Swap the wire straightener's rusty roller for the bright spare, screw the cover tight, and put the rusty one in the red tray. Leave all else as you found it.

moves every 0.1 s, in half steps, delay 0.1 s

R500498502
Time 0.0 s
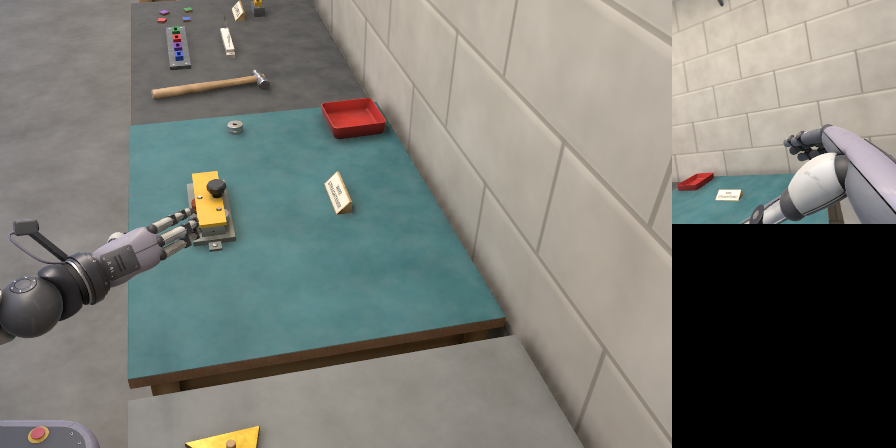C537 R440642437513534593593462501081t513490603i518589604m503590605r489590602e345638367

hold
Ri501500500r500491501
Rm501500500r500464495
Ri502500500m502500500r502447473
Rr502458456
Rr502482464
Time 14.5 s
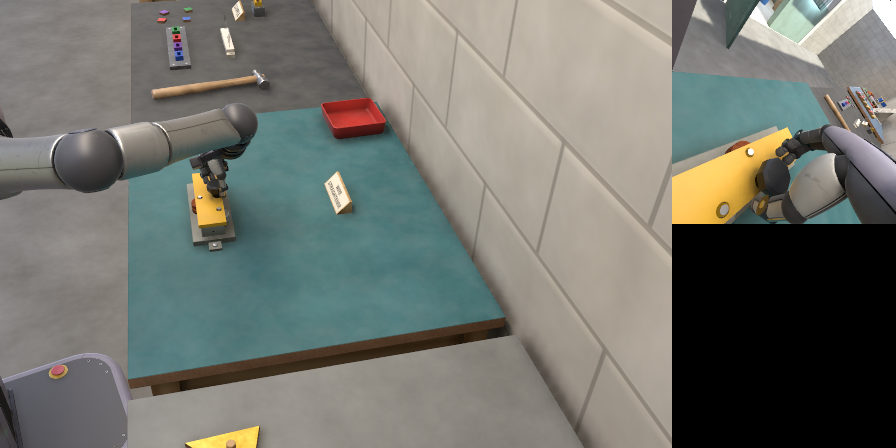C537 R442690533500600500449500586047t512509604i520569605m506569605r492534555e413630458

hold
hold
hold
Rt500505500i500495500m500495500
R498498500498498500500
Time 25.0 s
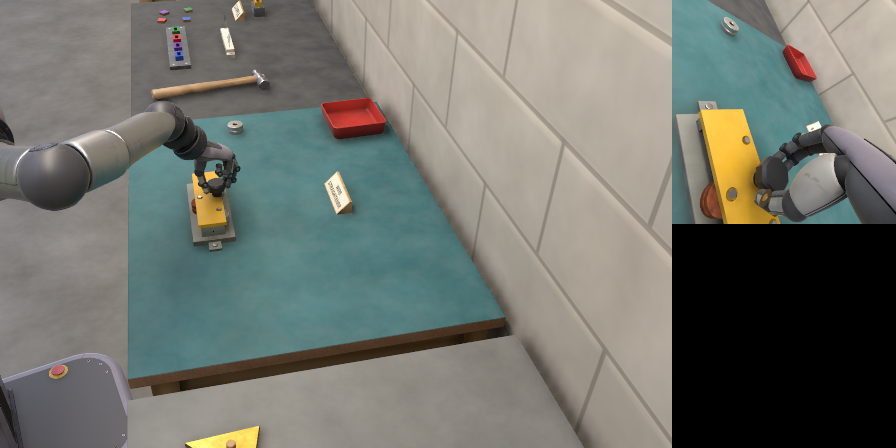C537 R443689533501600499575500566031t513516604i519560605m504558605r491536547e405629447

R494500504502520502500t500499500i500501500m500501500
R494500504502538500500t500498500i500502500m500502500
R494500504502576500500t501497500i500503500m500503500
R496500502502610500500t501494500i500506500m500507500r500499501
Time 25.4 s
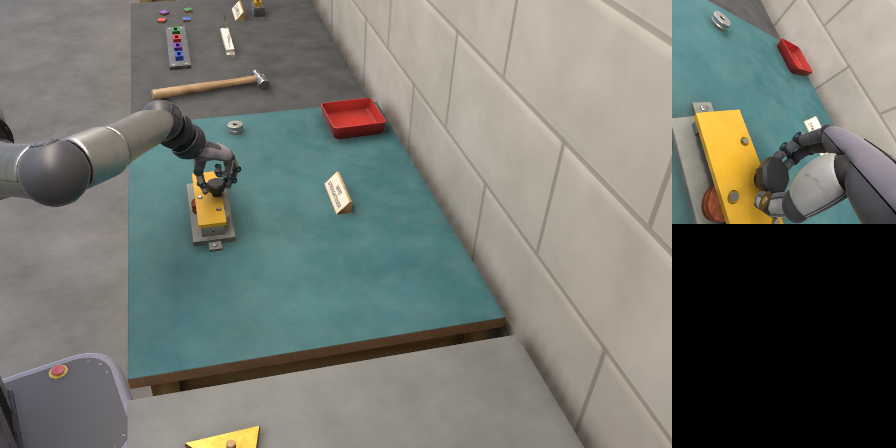C537 R443689533500600499584500554036t512513604i520562605m504561605r491536547e406625450

R496498502500634500500t500496500i500506500m501509500r500499504
R498498502500642498500t500498500
R498498504500646498500m501502500r501499505
R498498502500646498500t500501500r501499504e525482627
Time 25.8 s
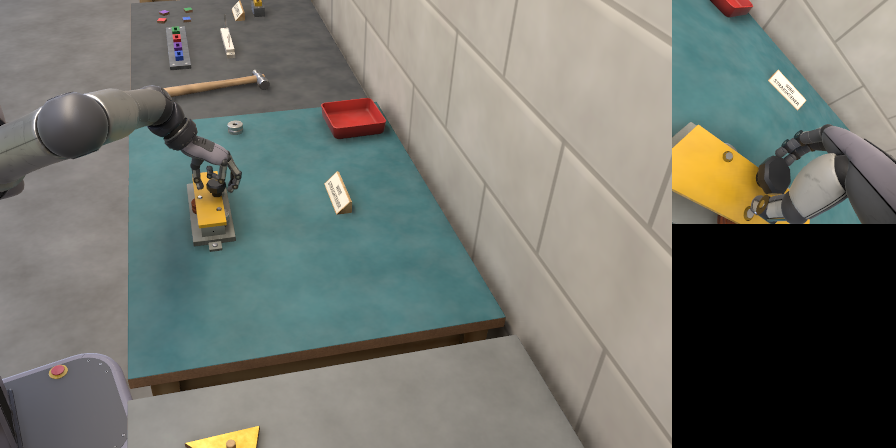C537 R442690533499600500598501480047t513509604i520568605m505570605r491535550e411615471

R498498502500646498500r500499504
R498498502500644498500
R498498502498644500500
R496498502498644500500r500500501
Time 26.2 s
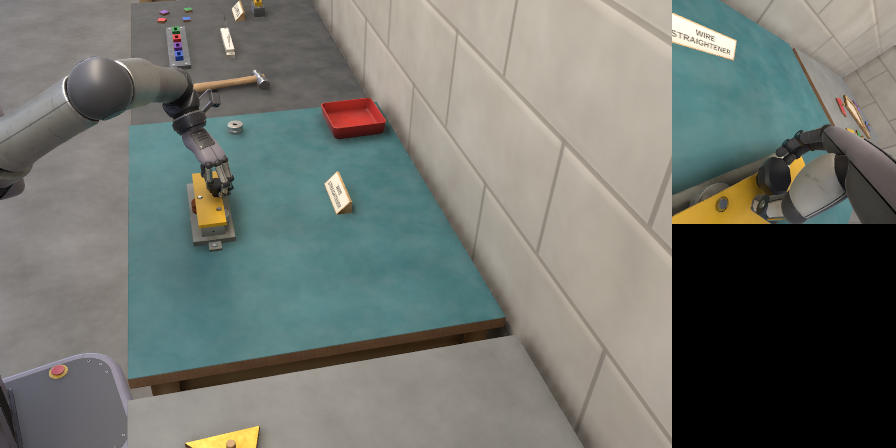C537 R443689533500600501548500412046t513510604i520568605m505569605r491534555e415616489

R496498502500644500500
R498498502500644500500
R498498500500644500500
R498500500500644500500
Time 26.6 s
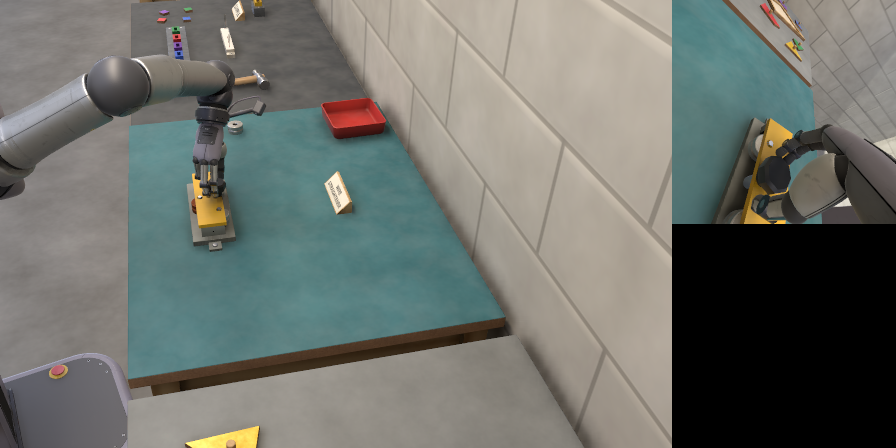C537 R442689533500600500464500407046t513510604i520568605m505569605r491534556e418621495

R498498500498644500500
R498498500498644500500
R498498500500644500500e506514430
R498498500500644500500e505530396
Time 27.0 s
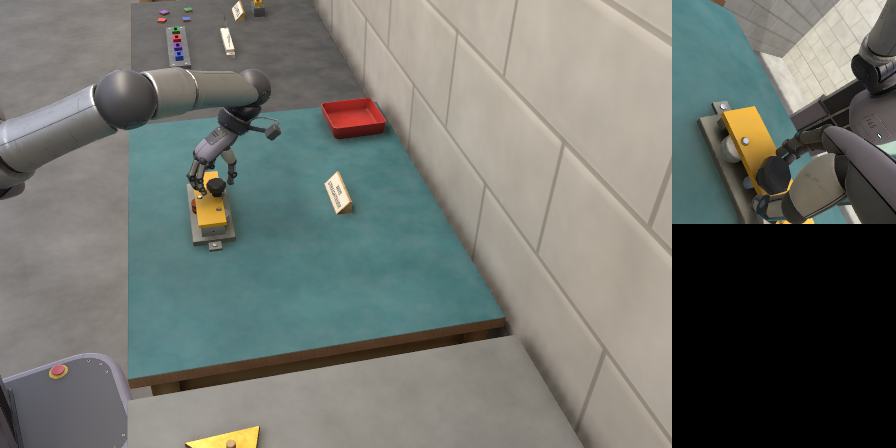C537 R443690533500600500406500466046t513510604i520568605m505569605r491534556e419624488

R498498500500644500500e497538376
R496498500500644502500e483538368
R498496500500644500500e467526371
R496496502502636500500
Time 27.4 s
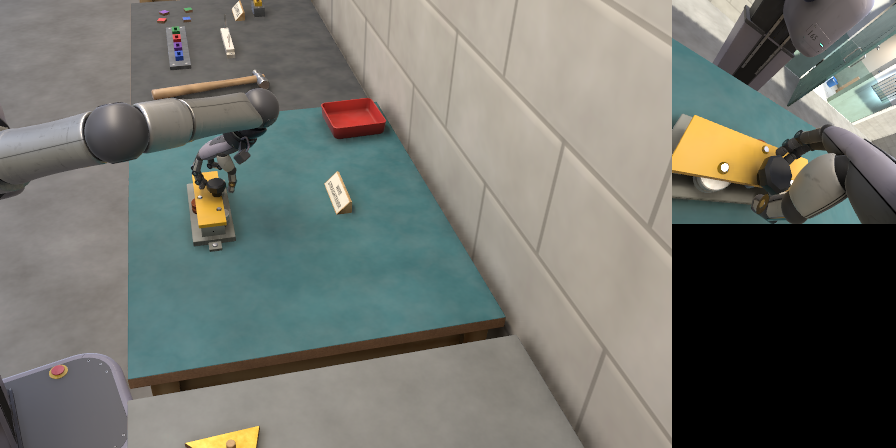C537 R443690533501600500413501550046t513510604i520568605m505569605r491534556e417630467

R496496504502596502500
R496496504502552502500
hold
hold
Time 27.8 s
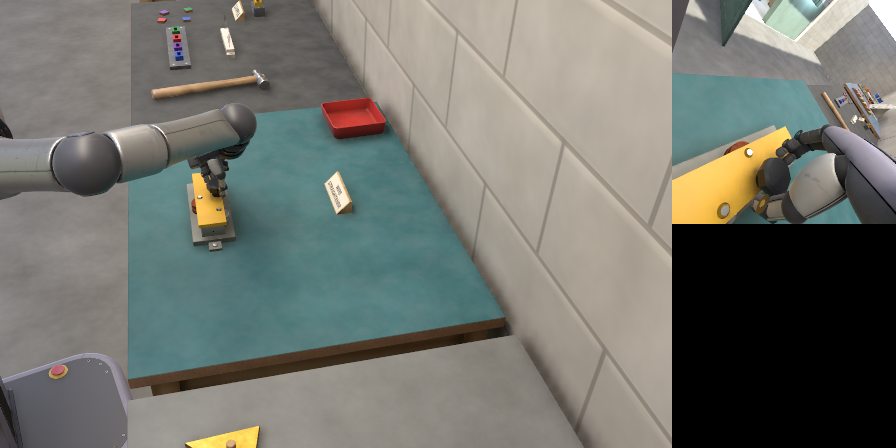C537 R442689533500600500450500587046t513510604i520568605m505569605r491534556e413630457

hold
hold
R498500500500498500500t500505500i500495500m500495500
R498500500500496500500
R498500502500492500500t500505500i500495500m500495500
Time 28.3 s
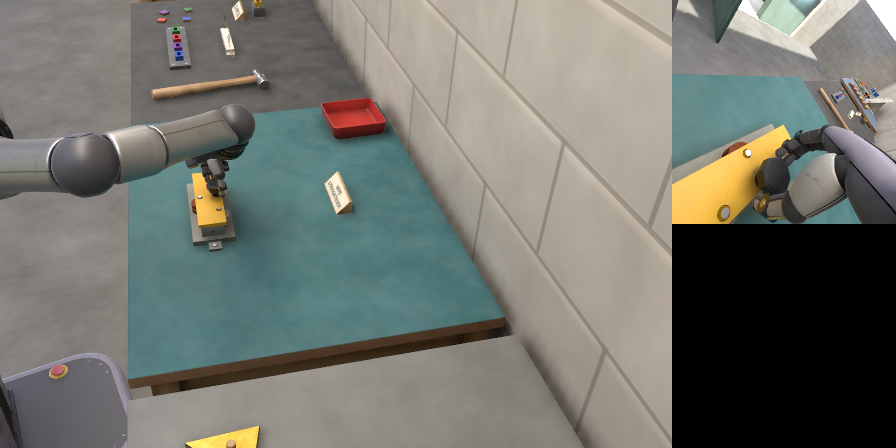C537 R442689533500600500450500587039t513513604i520565605m505565605r491534556e413630457

R498498502500488500500t500504500i500495500m500495500
R498498502500474500500t500504500i500495500m500495500
R498498502500456500500t500499500i500495500m500495500
R500500500500422498500t500504499i500498499m500498499
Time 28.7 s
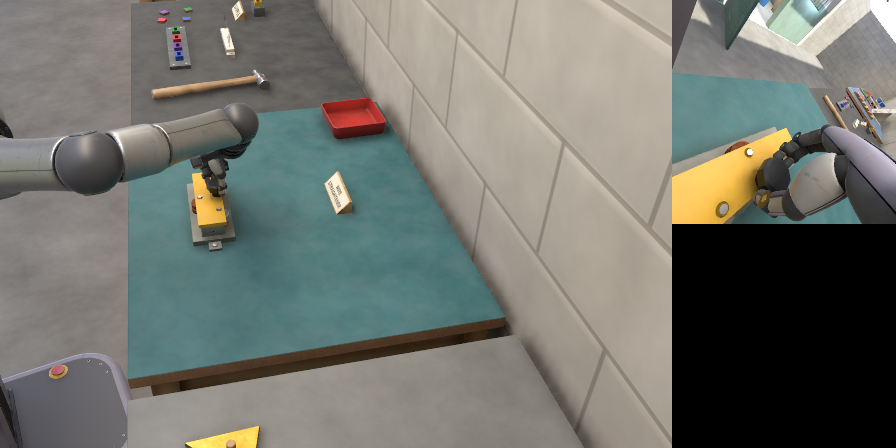C537 R442689533500600500439500579034t513514605i520561606m505561606r491534556e415630460

R500498500500390498500t500513498i500494499m500495498r500500498
R500498500500368500500t500521495i499491498m500491497
R498498502498358500500t500521495i499489498m500490497r500500497
R498496502500356500500t501521495i499487497m499488496
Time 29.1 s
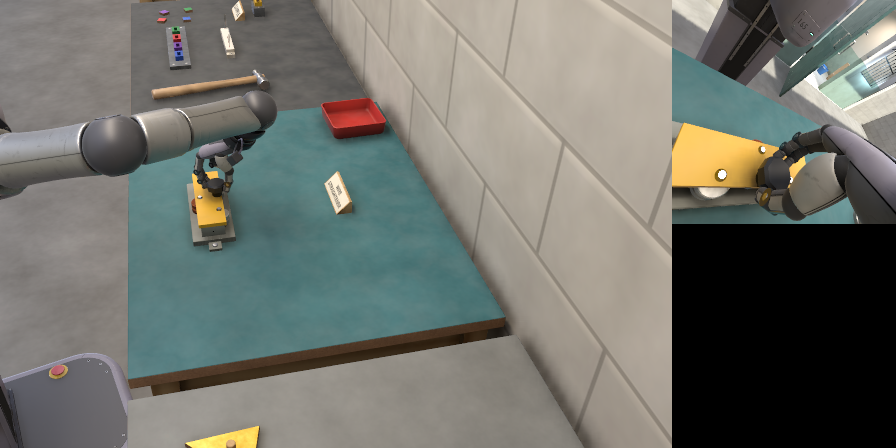C537 R443689533500600500402500520031t513517604i520561606m505561605r491534553e421631476

R498496502500356500500r500500498
R498496502500358500500r500500498
R498496502498358500500m500488496r500500498e486458568
R498496502498356500500e472432561
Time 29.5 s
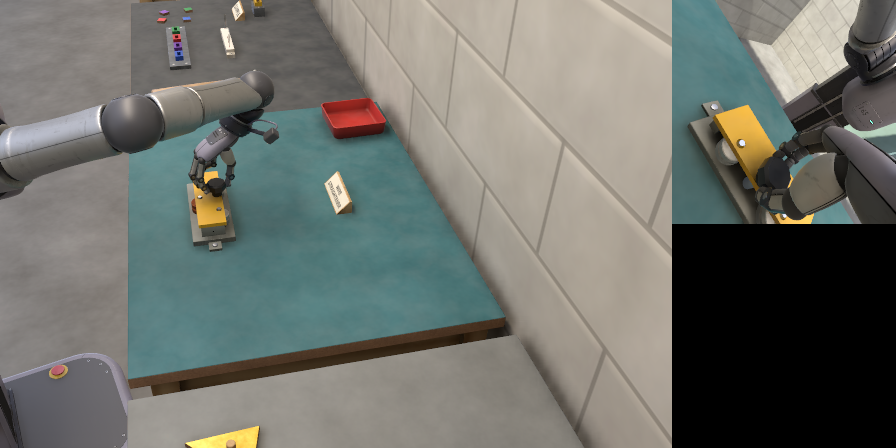C537 R442689533500600501420501439031t514517604i520561606m505561605r491534551e422629489

R498496502498356500500t500520494i498487497r500501498e461418547
R498496502500356500500
R500496500500356500500
R500496500500356500500r500501498
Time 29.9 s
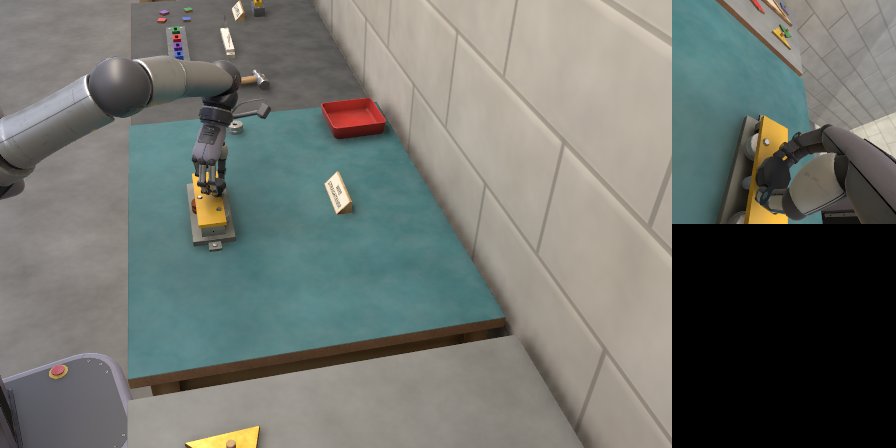C537 R442689533500600500493500400031t513517604i520561606m505561605r491535549e416618494

R498496502500356500500
R498496502500356500500
R498496502500356500500
R498496502502358500500
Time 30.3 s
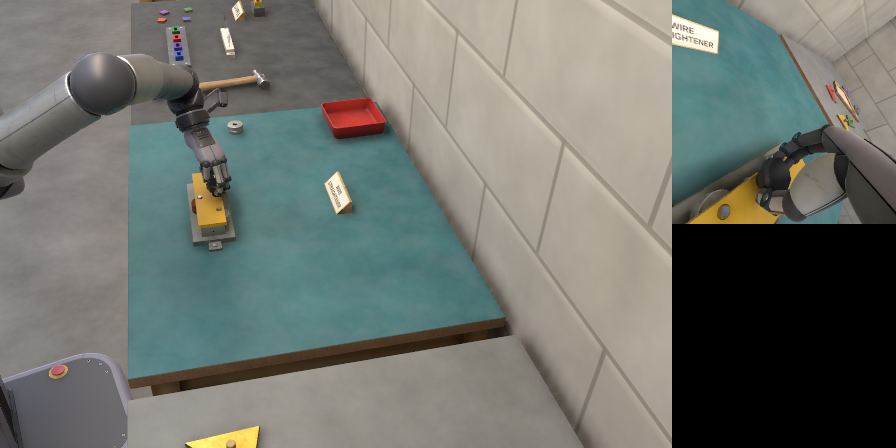C537 R443689533500600500571500430031t513516604i520560605m505560605r491535547e413613482

R498496502502358500500
R496496502500358500500
R496496502500356498500
R496496502500360498500e469576373
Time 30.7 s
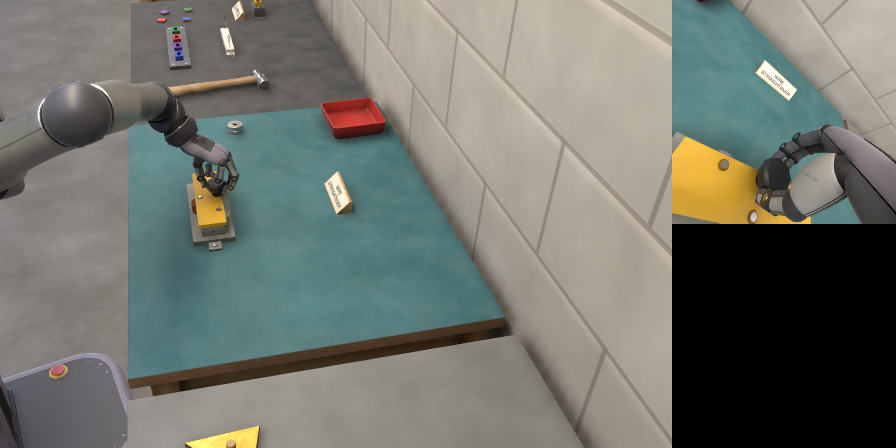C537 R443689533499600500600501507031t513516604i520560605m505560605r491535547e409618461

R496496502500368498500
R498496502500404498500
R498496502502446498500
hold
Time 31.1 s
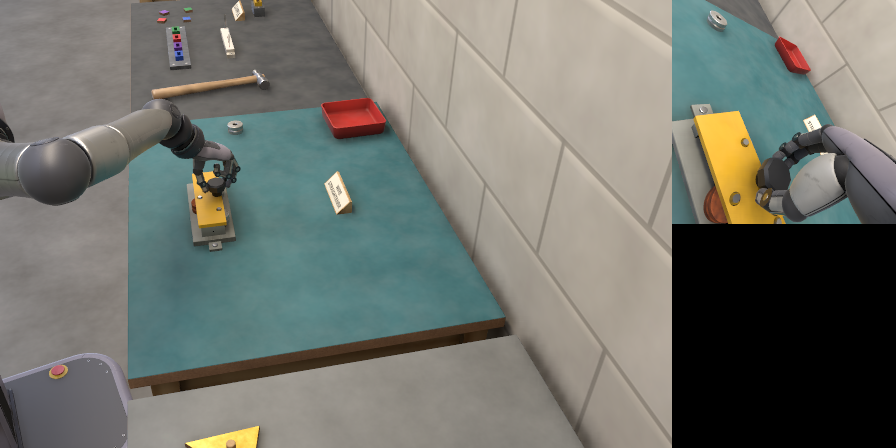C537 R443689533500600500577500564031t513516604i520560605m505560605r491535547e405628447

hold
hold
hold
R498498502498502500500t501514497i499493498m500494498
R498498502498506500500t500502500i500499500m500499500
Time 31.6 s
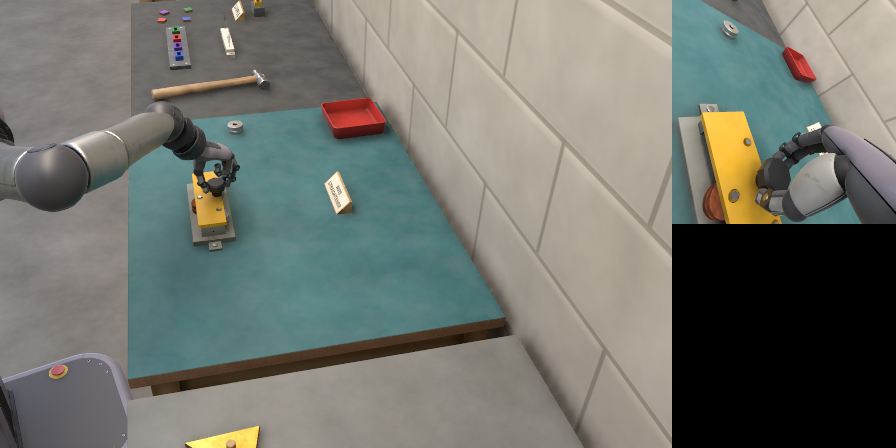C537 R443689533500600501576500565031t513516604i520560605m505560605r491535547e405629446

R498500502498520500500t500499500i500501500m500501500
R498500502500538500500t500498500i500503500m500502500
R498500502500576500500t500497500i500504500m500503500
R498500500500610500500t501494500i500507500m500506500r500500501e526444581
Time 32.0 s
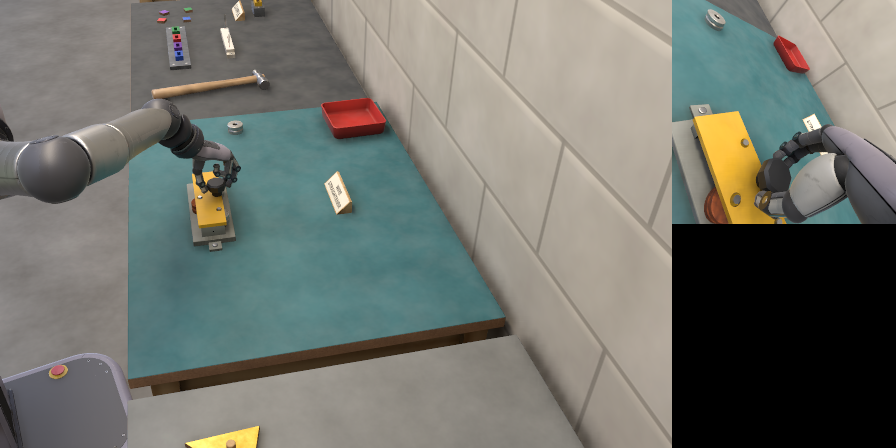C537 R442689533500600500588500548037t512513604i520563606m505563606r491535547e406625450

R498498502500634500500t500496500m500506500r500499504
R500498502500642498500t500498500r500498505
R500498504500644498500r500499505
R498498502500644498500r500500504
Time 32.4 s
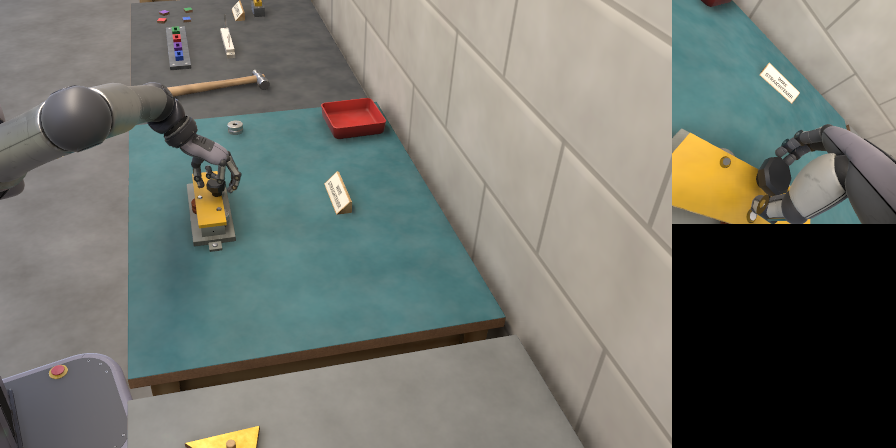C537 R443689533499600500595501469046t512510604i520569606m505569606r491534552e411615471

R498498502498646498500r500500503
R498498502498646498500
R498498502498644500500
R496498502500644500500
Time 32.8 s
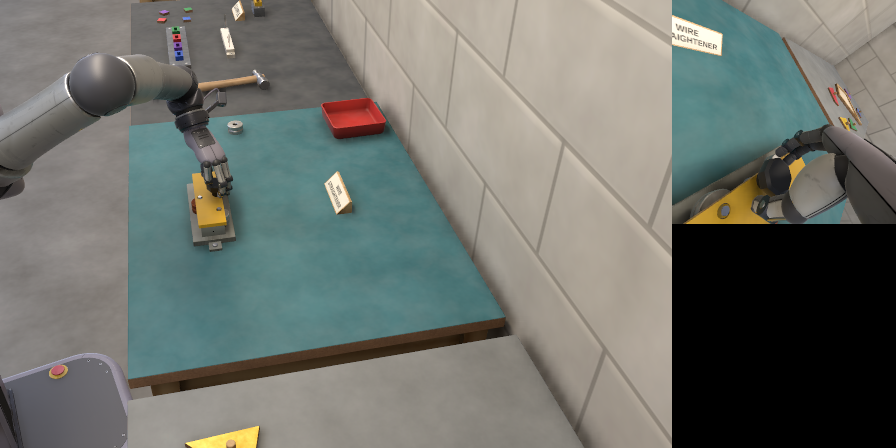C537 R443689533500600500538500407047t512510604i520569606m505569606r491534555e415615489

R496500500500644500500e513524550
R496500500500644500500
R498498502500644500500
R498498502500644500500
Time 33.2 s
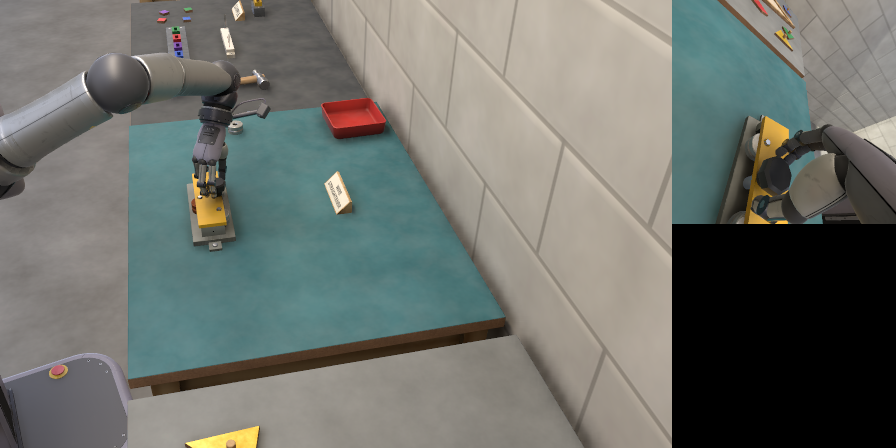C537 R442689533500600501454500411047t512510604i520569606m505569606r491534555e417619496

R498498502498644500500
R498498500498644500500
R498498500500644500500e508520424
R498498500500644500500e509538390
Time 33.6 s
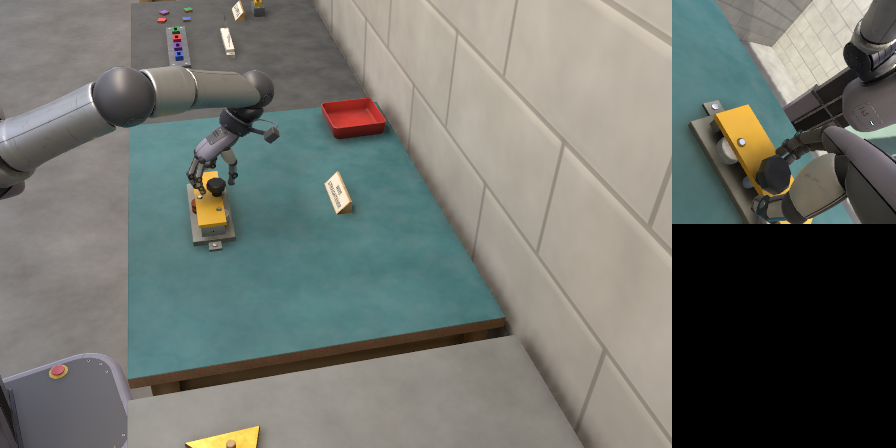C537 R443689533501600500403501477047t512510604i520569606m505569606r491534555e419623489

R498498500500644500500e501548370
R498496500500644502500e486546362
R498496500500644500500
R496494502500636500500
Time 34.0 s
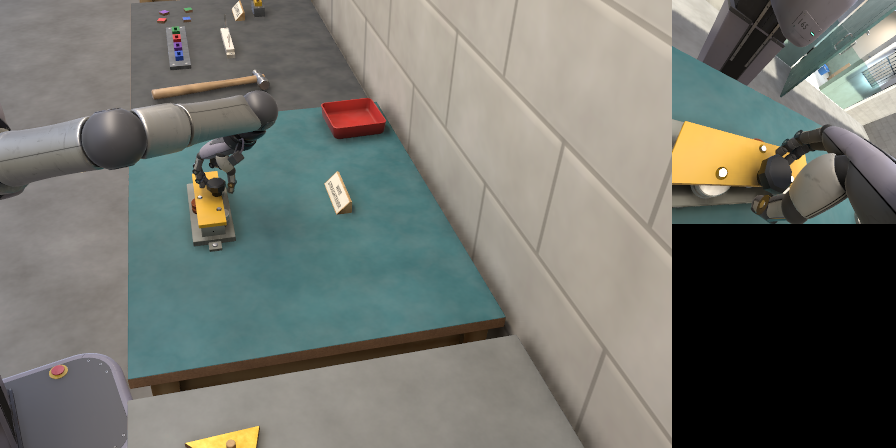C537 R443689533501600500419501559047t512510604i520569606m505569606r491534555e418630467

R494496502502596502500
R496498504502552502500
hold
hold
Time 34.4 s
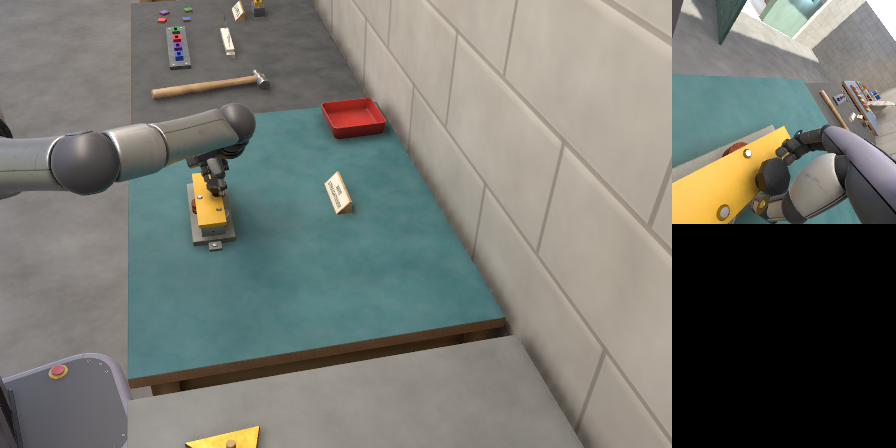C537 R442689533500600500451500587047t512510604i520569606m505569606r491534555e413630457

hold
R498498500
hold
Rt500505500i500496500m501495500
R498498500500498500500i500495500
R498498500500496500500t500505500i500495500m500494500
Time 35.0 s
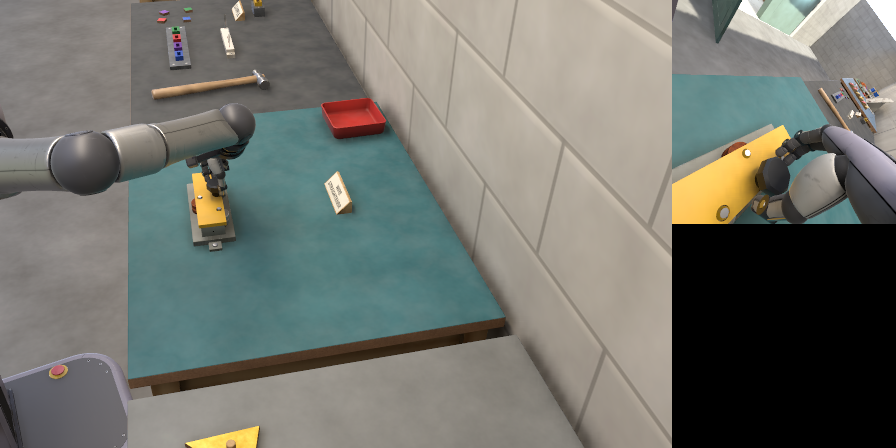C537 R442689533500600500451500587042t512512604i520567606m505566606r491534555e413630457

R498500502500492500500t500504500i500494500m500494500
R498500502500488500500t500504500i500494500m500494500
R498500502500474500500t500499500i500494500m500499500
R498498500500456498500t500505499i500498499m500497499
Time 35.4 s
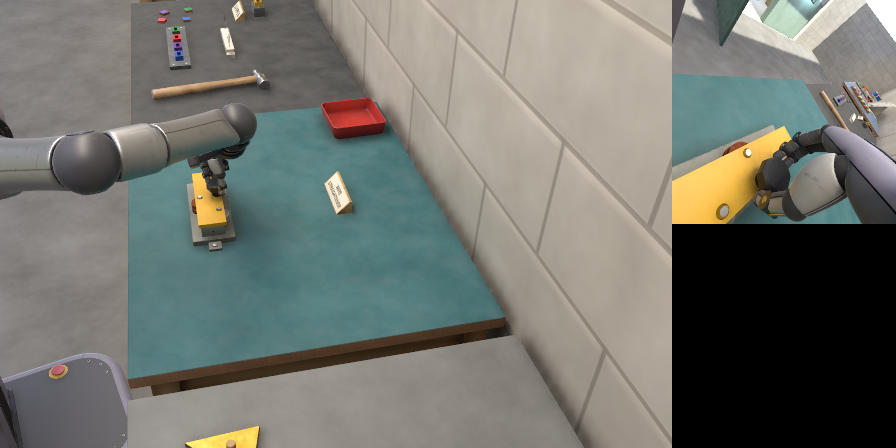C537 R442689533500600500446500584034t513514605i520561606m505561606r491534555e414630459

R500498500500422498500t501514497i499495498m500494497r500500498
R500498500500390500500t501522495i499491497m500490496
R498498502500368500500i499489497m500489496r500500497
R498496502500360500500t501520495i499488497m499488496
